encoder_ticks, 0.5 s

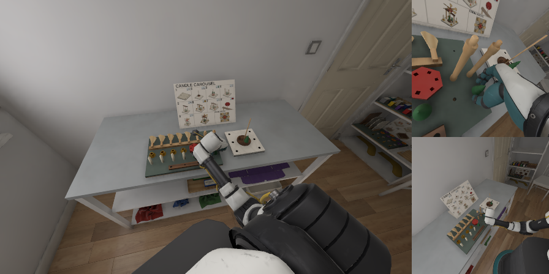R joints 8 14 100 -19 -89 70, 440 -397 47, 8 3 -100, 34 -94 0, 31, tips 15 24 125, 24 70 126, 7 70 125, -10 40 66, -21 39 59. Torso joints 361. Base. Head -36 45. Camera 71 -52 683, 56 -42 -72, -59 -81 1
2137,2207,3183,1831,1038,2841,31,15,24,125,24,70,126,7,70,125,-10,40,66,-21,39,59,361,0,0,2048,1640,2556

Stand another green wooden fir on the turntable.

2135,2207,3181,1831,1043,2843,20,15,31,125,24,63,126,7,64,126,-10,40,66,-21,39,59,361,0,0,2048,1640,2555
